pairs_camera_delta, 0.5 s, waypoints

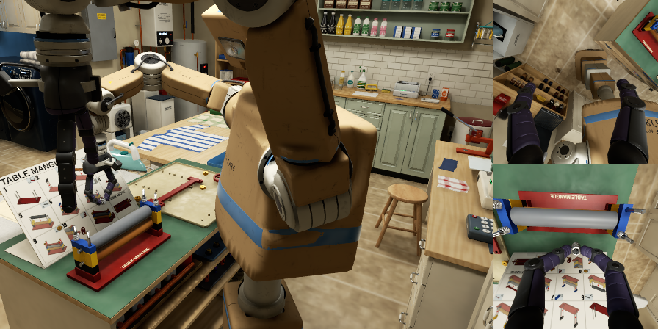R -433 102 1060, -4 92 38, -47 32 -82, 12, tips 0 -14 146, 0 14 146. L -224 15 482, -4 93 38, -20 -38 90, 126, tips 0 75 146, 0 -74 147. Base. Camera 725, 4 -93 -38

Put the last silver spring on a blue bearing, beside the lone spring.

R: position x=-12 y=+42 z=-109 rotation rx=-0.3 ry=-0.1 rz=+0.1 grip=-12 thumb thumb_x=+0 thumb_y=+5 thumb_z=-2 index index_x=+0 index_y=-6 index_z=-2 | L: position x=+0 y=+1 z=-2 rotation rx=+0.1 ry=+0.0 rz=+0.0 | base forward=+0 left=+0 turn_left=+0.0
